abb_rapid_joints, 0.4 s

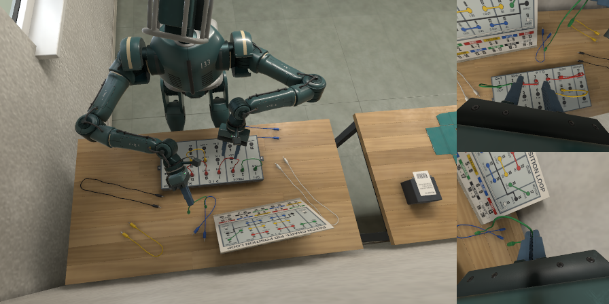R joints 88 31 -82 101 40 -61 -13, 617 -38 287, 81 29 -50, 55 -9 83, 3. L joints 103 48 -86 124 80 -80 58, 445 125 273, 47 -17 -87, -35 -94 -1, 38. Torso joints 368. Base. Camera 782 43 1243, -33 8 -94, 11 99 4
T_ROB_R: MoveAbsJ [87.8,30.6,-82.0,100.7,39.8,-61.2,-13.3], vmax, fine, tool0;
T_ROB_R: g_MoveTo 3.3;
T_ROB_L: MoveAbsJ [103.4,48.2,-86.0,124.5,80.3,-80.3,57.6], vmax, fine, tool0;
T_ROB_L: g_MoveTo 38.1;
Set_torso [367.8];
Set_base [0.0,0.0,0.0];

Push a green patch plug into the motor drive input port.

T_ROB_R: g_MoveTo 6.3;
Set_base [0.0,0.2,0.0];
